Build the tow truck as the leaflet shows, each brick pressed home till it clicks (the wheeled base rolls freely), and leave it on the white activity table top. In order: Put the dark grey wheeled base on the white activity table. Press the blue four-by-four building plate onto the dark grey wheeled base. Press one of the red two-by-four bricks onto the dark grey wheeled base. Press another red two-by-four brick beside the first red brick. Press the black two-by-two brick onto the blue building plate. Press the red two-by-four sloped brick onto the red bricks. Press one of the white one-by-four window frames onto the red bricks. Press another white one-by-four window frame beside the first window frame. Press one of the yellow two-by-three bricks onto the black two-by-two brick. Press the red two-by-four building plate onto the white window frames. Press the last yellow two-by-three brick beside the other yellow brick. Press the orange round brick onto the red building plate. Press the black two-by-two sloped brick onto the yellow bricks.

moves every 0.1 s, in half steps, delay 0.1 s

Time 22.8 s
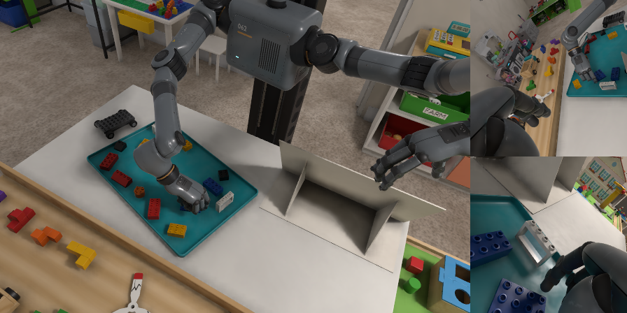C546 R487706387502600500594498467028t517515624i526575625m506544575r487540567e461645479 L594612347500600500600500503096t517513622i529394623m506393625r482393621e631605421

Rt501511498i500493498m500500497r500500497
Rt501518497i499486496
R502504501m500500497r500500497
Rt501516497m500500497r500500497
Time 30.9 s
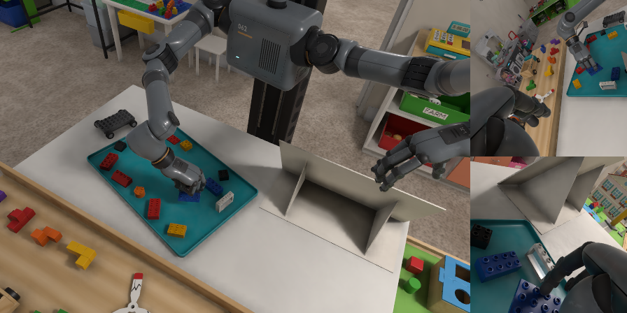C546 R483695394502600500598498478020t517522623i526572625m506545564r486543556e451643484 L595612347500600500600500503096t517513622i529394623m506393625r482393621e631605421

R429498568502518501500t501508499i499492498
R426498569503518499500t501511498i499490497
R426496569503518499500t501513498i499488497e448504587
R426498571502520501500t502515497i499486497e453496586
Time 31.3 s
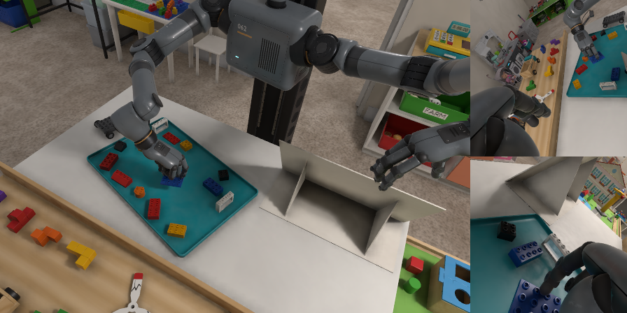C546 R468694408502600500594498466020t516521623i526572624m506545564r486543556e438647502 L594612347500600500600500503096t517513622i529394623m506393625r482393621e631605421

R426498571502520501500t503517496i499484496e461494586
R426498571503518499500t503516496e468494582
R426496571503518499500e475490582
R426496571502518501500
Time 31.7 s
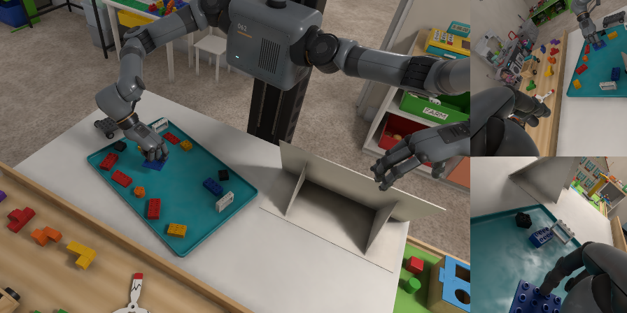C546 R452693424502600500588499452020t515522623i526572625m506545564r486543556e429646521 L594612347500600500600500503096t517513622i529394623m506393625r482393621e631605421

R426496569502518501500
R426498569502518501500
R426498569502518501500
R426498571502518501500t503513497i499487496
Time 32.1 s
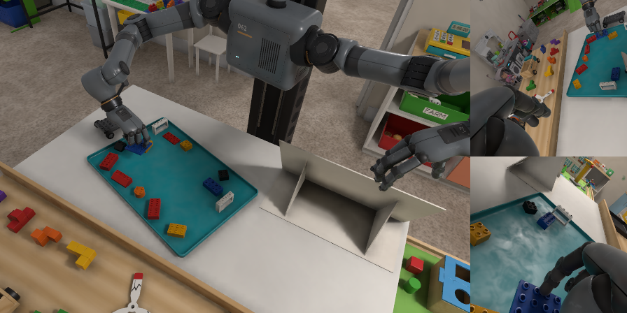C546 R435693440501600501580499440020t515522623i526572625m506545564r486543556e425643539 L594612347500600500600500503096t517513622i529394623m506393625r482393621e631604421

R426500571503518499500t502507499i499493499m500500499e498470566
R426502571501520498500t502505499i500495499
R424502569500520500500
R426502569502518501500
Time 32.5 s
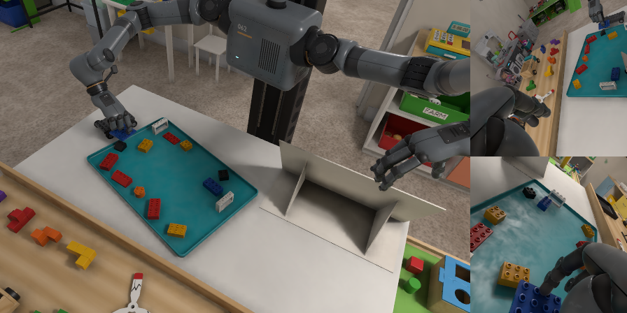C546 R419693456502600501570499429020t515522623i526572625m506545563r486543556e425638554 L594612347500600500600500503096t517513622i529394623m506393625r482393621e631605421

R432504565502516501500
R438508558502516501500
R459516540502510501500
R479522521502504501500
